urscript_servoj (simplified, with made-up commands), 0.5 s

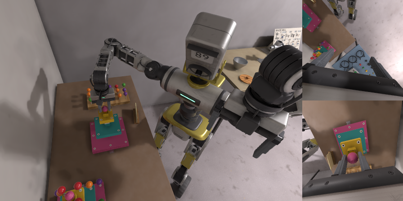R joints 37 94 -32 131 95 -91 165, 294 -353 256, 0 0 -100, 81 -58 0, 33. L joints 166 30 -130 78 148 -112 37, 345 209 606, 0 0 -100, 0 100 0, 110. Torso joints 463. Base. Camera 676 163 962, -60 -37 -71, -60 80 9
right: servoj([0.6378, 1.6373, -0.5555, 2.2908, 1.6657, -1.5946, 2.8771])
right: rq_move(178)
left: servoj([2.8905, 0.5168, -2.2710, 1.3675, 2.5765, -1.9509, 0.6373])
left: rq_move(0)
set_torso([0.463])
set_base([0.000, 0.000, 0.0000])

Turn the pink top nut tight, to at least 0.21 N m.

right: servoj([0.6407, 1.6316, -0.5504, 2.2813, 1.6734, -1.6087, 2.8643])
right: rq_move(164)
